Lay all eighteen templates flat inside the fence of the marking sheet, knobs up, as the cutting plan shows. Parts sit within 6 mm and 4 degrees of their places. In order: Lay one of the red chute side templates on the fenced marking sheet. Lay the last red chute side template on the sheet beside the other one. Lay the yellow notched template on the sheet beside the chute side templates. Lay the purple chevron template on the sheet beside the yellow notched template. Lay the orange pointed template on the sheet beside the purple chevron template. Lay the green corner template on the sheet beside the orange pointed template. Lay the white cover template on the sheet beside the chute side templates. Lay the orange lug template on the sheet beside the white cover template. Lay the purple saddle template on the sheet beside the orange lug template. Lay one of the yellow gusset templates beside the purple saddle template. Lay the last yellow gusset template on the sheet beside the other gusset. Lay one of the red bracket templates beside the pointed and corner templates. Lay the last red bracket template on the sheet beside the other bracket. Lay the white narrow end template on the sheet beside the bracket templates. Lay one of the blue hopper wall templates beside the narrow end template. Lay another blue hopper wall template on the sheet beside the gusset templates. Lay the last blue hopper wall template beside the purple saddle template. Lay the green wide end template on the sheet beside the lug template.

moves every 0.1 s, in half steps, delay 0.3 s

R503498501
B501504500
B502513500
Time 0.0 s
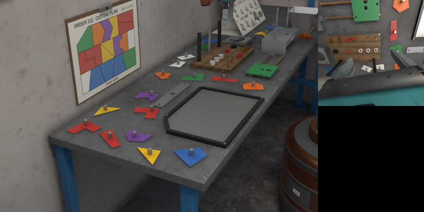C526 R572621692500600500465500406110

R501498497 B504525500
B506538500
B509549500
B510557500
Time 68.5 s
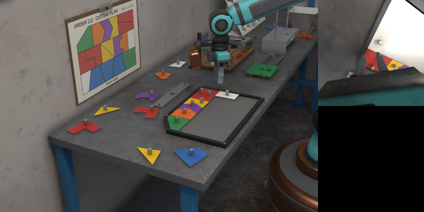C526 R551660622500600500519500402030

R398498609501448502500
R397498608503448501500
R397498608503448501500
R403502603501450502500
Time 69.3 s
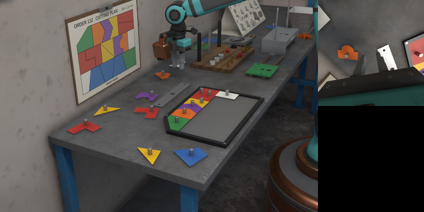C526 R513660660500600500575500433030

R473512531
R484510516
R493506507
hold
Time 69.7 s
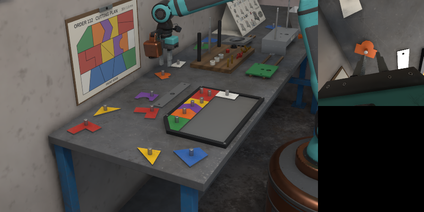C526 R501662673500600499586499448030

R502498499500498500500
R502498499
hold
hold
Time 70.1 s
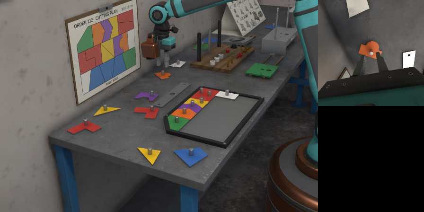C526 R499663675500600500586500449030

hold
R502496499
hold
R501496497
hold
R502498499
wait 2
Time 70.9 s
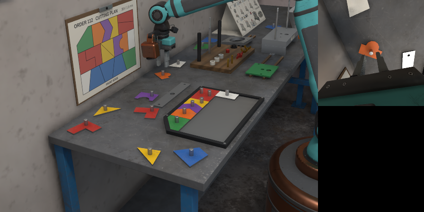C526 R499663675500600499586499449030

R502514499
R500532500
R500546500
R502546499
R502534499
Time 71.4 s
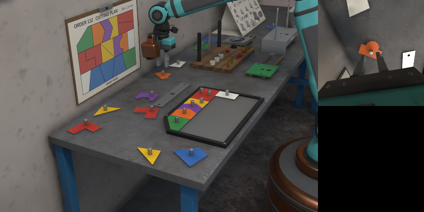C526 R499664675500600499586499449030

R502520499501500502470
hold
hold
hold
